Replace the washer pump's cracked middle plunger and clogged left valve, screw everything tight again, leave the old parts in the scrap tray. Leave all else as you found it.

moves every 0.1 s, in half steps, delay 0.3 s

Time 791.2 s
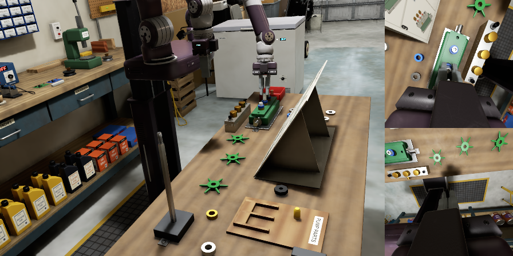C524 R505581538500600500463500407005e473469567 L563622589489594467404500529013e543507629

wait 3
L500500503
L498502501
L498506501
L498508501
L498508501
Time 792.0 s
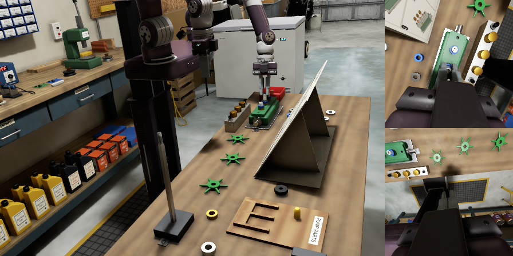C524 R505581538500600500463500407005e473469567 L563622589489594467404499529013e543507629

L498508501
L498508501
L500508503
L500508503
L498508501
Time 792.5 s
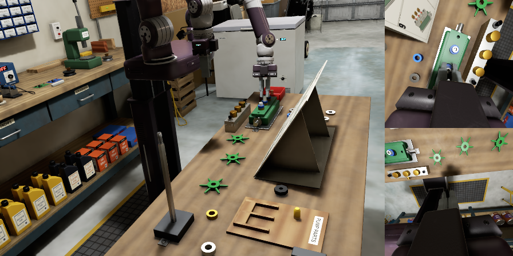C524 R505581538500600500463500407005e473469567 L563625589489594467404500529013e544509629

L500508500
L500508500
L500508503
L498498501
hold
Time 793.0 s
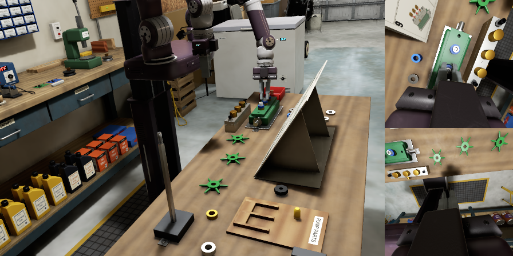C524 R505581538500600500463500407005e473469567 L563627589489594467404499530013e544511628

hold
hold
hold
hold
L498498501500500500517
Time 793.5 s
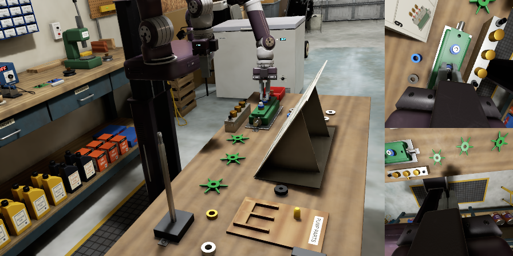C524 R505581538500600500463500407005e473469567 L563627589489594467404500529013e544511628

L500498503
hold
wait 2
L498490501501496502500
L497474503504490505532
L488470502516468513500
